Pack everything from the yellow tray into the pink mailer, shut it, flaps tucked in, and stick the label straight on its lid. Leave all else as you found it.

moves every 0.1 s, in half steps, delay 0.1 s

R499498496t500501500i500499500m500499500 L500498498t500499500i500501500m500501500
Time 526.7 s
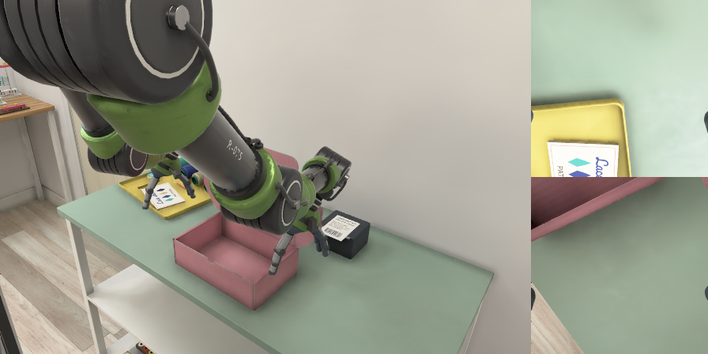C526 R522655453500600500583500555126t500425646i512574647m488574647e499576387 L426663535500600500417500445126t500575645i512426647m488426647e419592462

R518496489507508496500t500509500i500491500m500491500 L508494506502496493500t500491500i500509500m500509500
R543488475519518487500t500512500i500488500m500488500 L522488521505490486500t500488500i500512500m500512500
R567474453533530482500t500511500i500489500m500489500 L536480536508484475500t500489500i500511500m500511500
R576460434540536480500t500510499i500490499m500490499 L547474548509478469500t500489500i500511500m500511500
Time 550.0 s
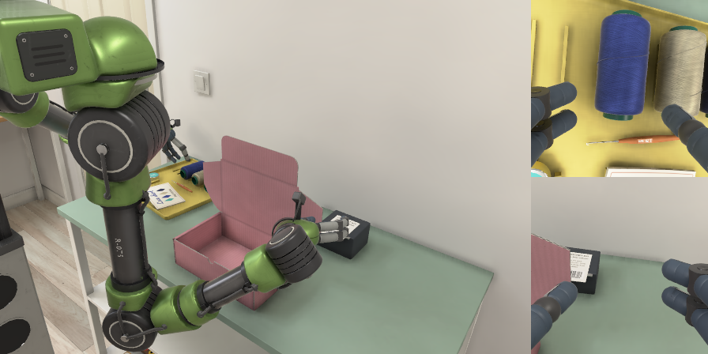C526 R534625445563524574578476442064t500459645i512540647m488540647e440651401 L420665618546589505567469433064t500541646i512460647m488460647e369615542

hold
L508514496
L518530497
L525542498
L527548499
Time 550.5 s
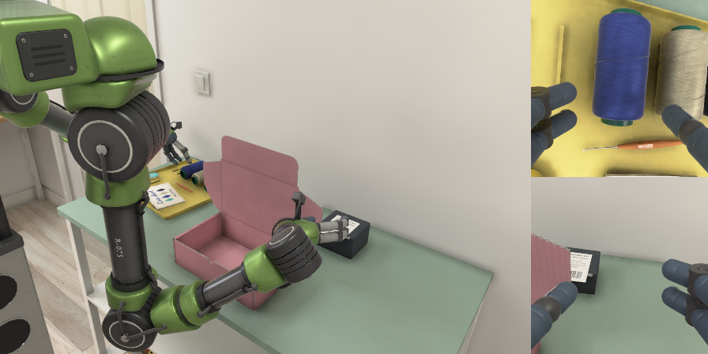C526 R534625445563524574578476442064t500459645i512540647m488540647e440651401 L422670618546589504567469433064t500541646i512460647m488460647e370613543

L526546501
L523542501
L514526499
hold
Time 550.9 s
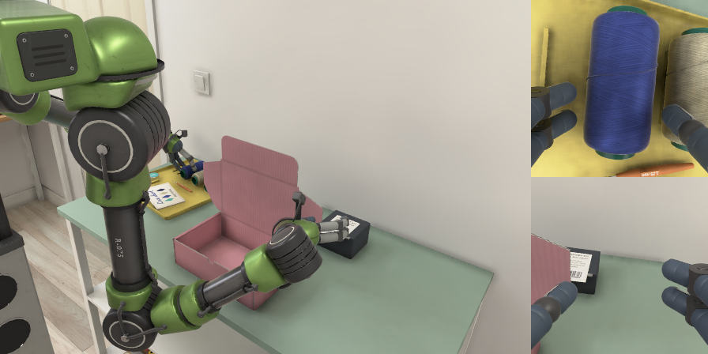C526 R534625445563524574578476442064t500459645i512540647m488540647e440651401 L426678618546589504567469433064t500541646i512460647m488460647e373607547

L501502496
Lt500496500i500504500m500504500
Lt500490500i500505500m500505500
L500498497t500495500i500505500m500505500
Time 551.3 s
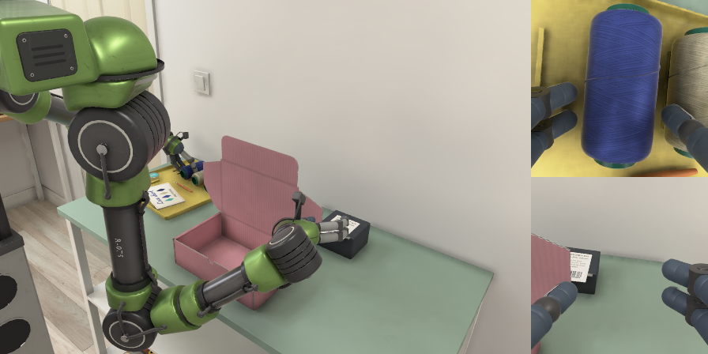C526 R534625445563524574578476442064t500459645i512540647m488540647e440651401 L426678618546589505567469433059t500538646i512462647m488462647e373606547

Lt500495500i500505500m500505500
Lt500499500i500505500m500505500
Li500505500m500505500
Lt500496499i500502499m500502499
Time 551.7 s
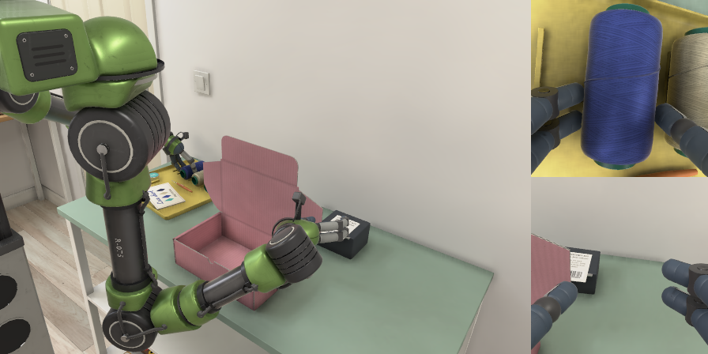C526 R534625445563524574578476442064t500459645i512540647m488540647e440651401 L426678618546589505567469433051t500535646i512467647m488467647e373606547

Lt500490498i500505499m500505499
Lt500485496i500508498m500508498
Lt500486497m500509499
Lt500486497i500510498m500511498
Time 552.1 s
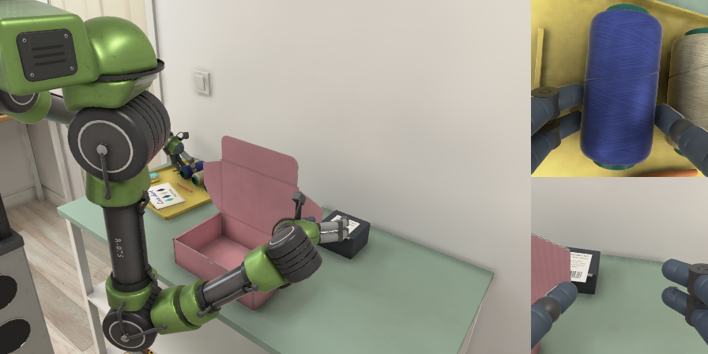C526 R534625445563524574578476442064t500459645i512540647m488540647e440651401 L427678618546589505567469433048t500532645i512467646m488467646e373606547

Li500511498
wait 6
L494470495
L486446488
L486436467503498500500
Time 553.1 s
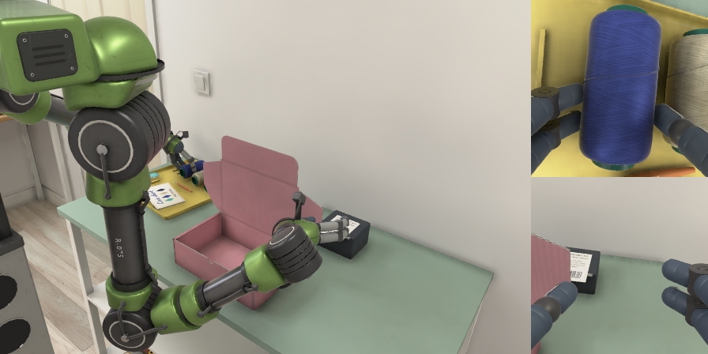C526 R534625445563524574578476442064t500459645i512540647m488540647e440651401 L426675618546589505567469433048t500532645i512467646m488467646e372611544

L487440444504498501500
L491446424507498501500
L493452400507496501500
L497462374510494501500
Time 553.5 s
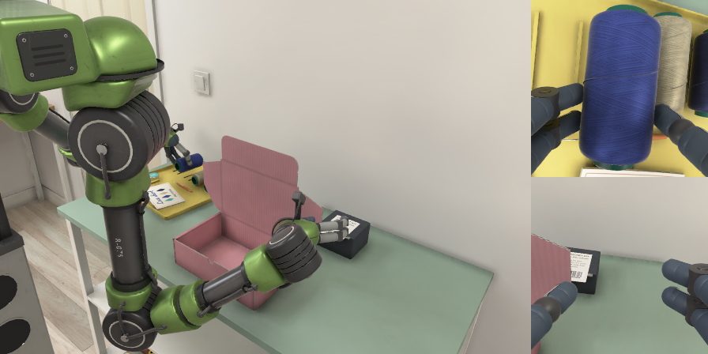C526 R534625445563524574578476442064t500459645i512540647m488540647e440651401 L424665607545589509569472433048t500532645i512467646m488467646e370628529

L500468354510494501500
L501470344512494502500
L501470341512494502500
L501472341512494502500
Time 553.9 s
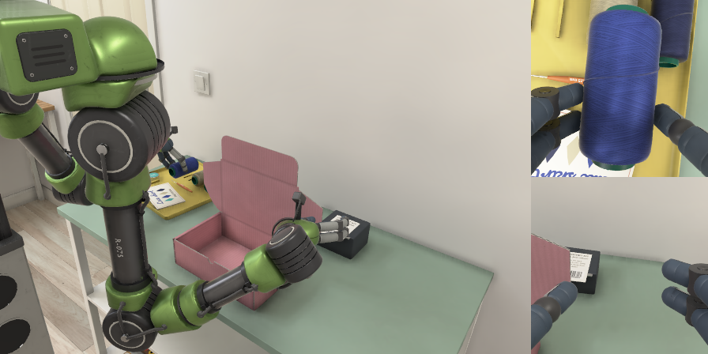C526 R534625445563524574578476442064t500459645i512540647m488540647e440651401 L424660581543589517572477434048t500532645i512467646m488467646e367644504

L501472341512494502500
L502472342512494502500
L502472342512492502500
L502472342512492502500
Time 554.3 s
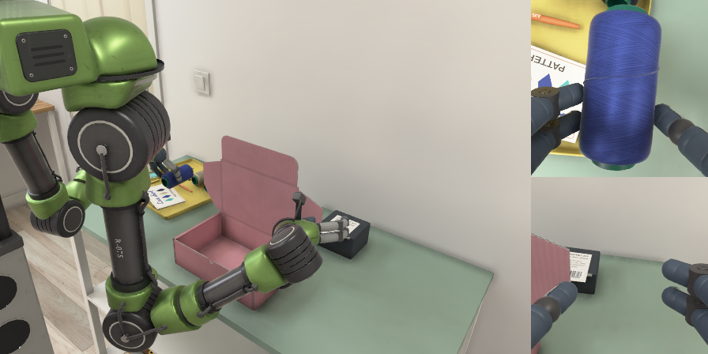C526 R534625445563524574578476442064t500459645i512540647m488540647e440651401 L424656553540588525575484436048t500532645i512467646m488467646e362651479

L515476345510494503500
L536480352508498506500
L562488361505502510500
L584496372502502513500
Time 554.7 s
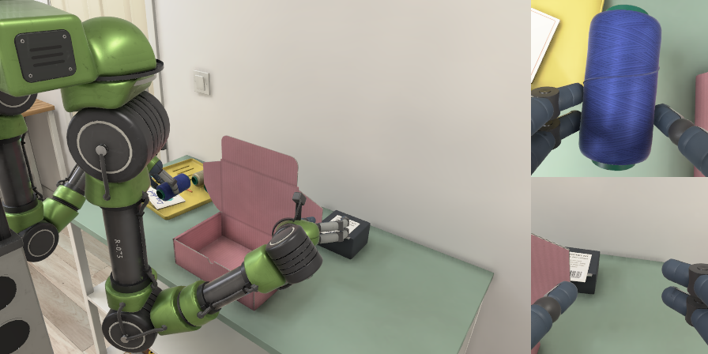C526 R534625445563524574578476442064t500459645i512540647m488540647e440651401 L429652527536588531578490438048t500532645i512467646m488467646e354651462

L598500378501504517500
L603502381501504517500
L606500380501506517500
L606502380500504516500
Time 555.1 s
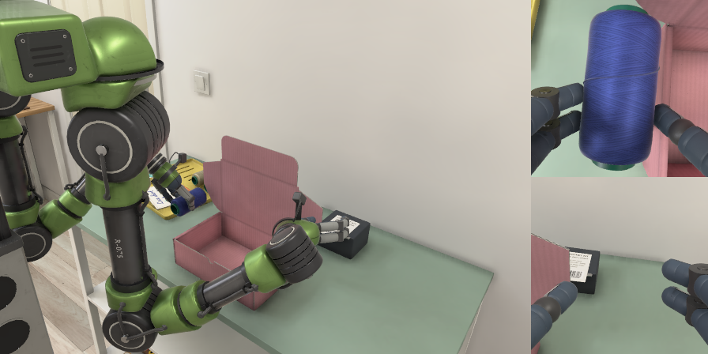C526 R534625445563524574578476442064t500459645i512540647m488540647e440651401 L447653506526591532577500436048t500532645i512467646m488467646e356651467

L608502379500504516500
L605508379498502514500
L602522382496500507500
L596542387493496499500
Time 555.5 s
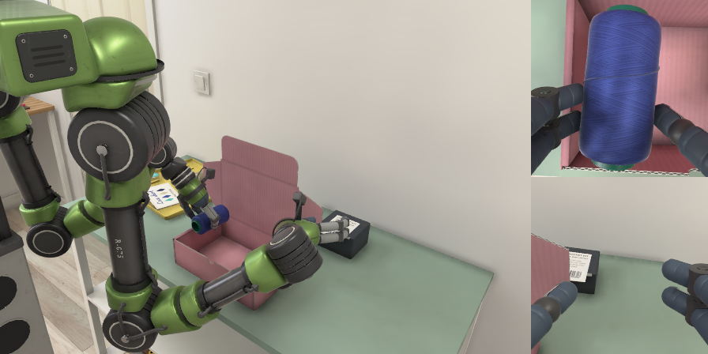C526 R535625445563524574578476442064t500459645i512540647m488540647e440651401 L465655485518593531576507435048t500532645i512467646m488467646e371651470

L580566405492494494500
L562582429493492489500
L539590460
L523590485
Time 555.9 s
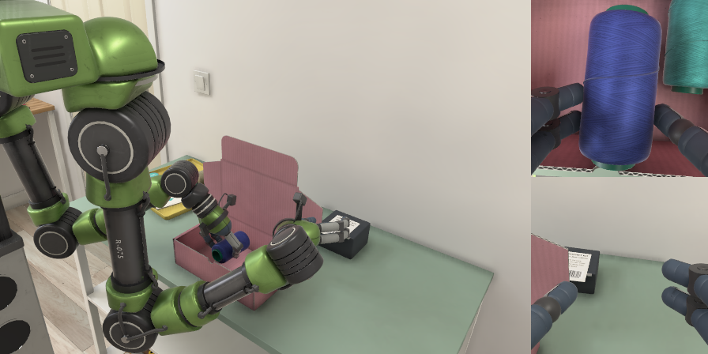C526 R535625444563524574578476442064t500459645i512540647m488540647e440651401 L478668471521593529579502439048t500532645i512467646m488467646e373650468

L514570496498500496500
L515544494
L517520489
L519508484
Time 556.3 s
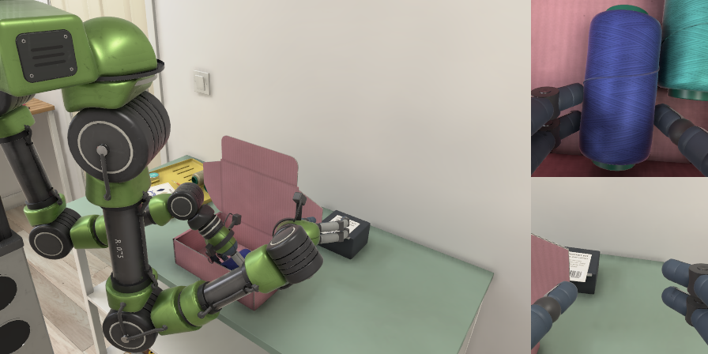C526 R535625445563524574578476442064t500459645i512540647m488540647e440651401 L481677470522593528579500439048t500532645i512467646m488467646e372650467

L513502488
hold
L501500498
hold
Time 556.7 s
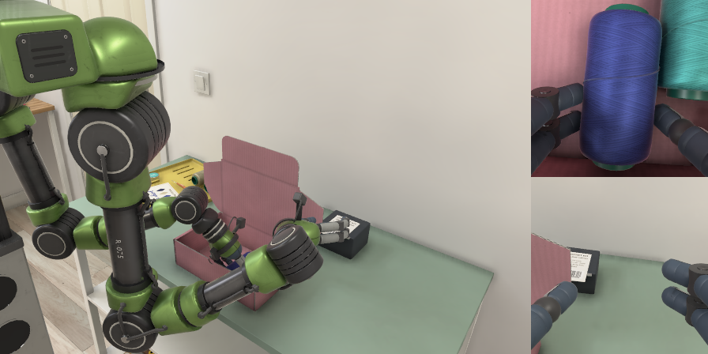C526 R535625445563524574578476442064t500459645i512540647m488540647e440651401 L483678468522593528579500439048t500532645i512467646m488467646e374650467

hold
hold
hold
L497498500
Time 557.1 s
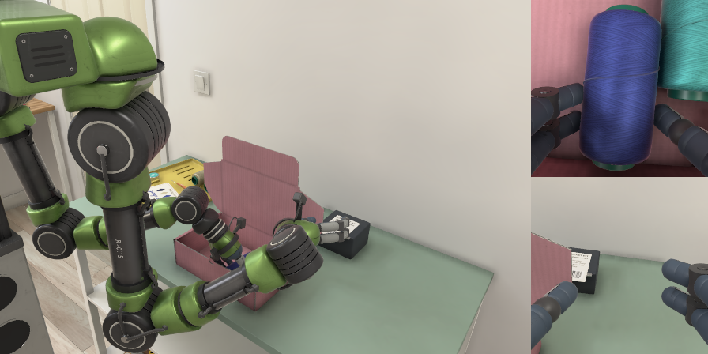C526 R535625445563524574578476442064t500459645i512540647m488540647e440651401 L483678468522593528579500439048t500532645i512467646m488467646e374650467

L496500502
hold
hold
hold
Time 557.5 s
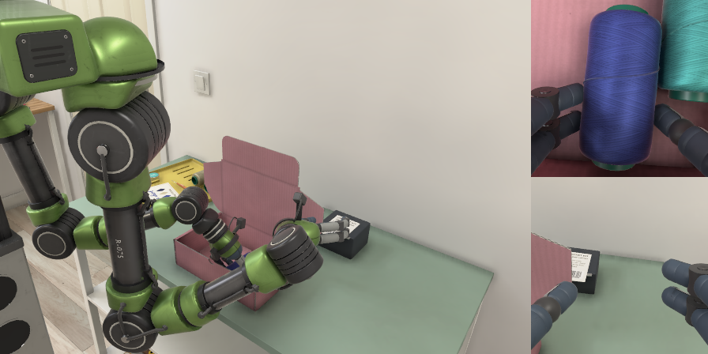C526 R535625445563524574578476442064t500459645i512540647m488540647e440651401 L483678469522593528579500439049t500533645i512467646m488467646e374650467

L497498500t500490498i500509498m500510498
Lt500496499i500504499m500504499
Lt500501500i500499500m500499500
Lt500502500i500498500m500498500
Lt500503500i500497500m500497500
Lt500503500i500496500m500496500
Li500497500
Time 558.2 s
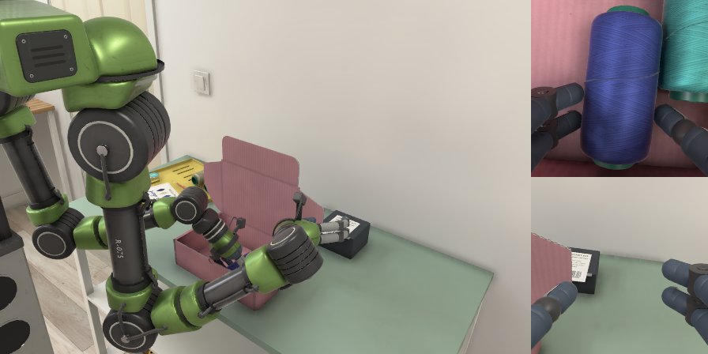C526 R535625445563524574578476442064t500459645i512540647m488540647e440651401 L483678469522593528579500439054t500536645i512464646m488464646e374650467

Lt500503500m500498500
hold
L496498499
L496494499t500503500i500498500m500498500
L488476498i500497500
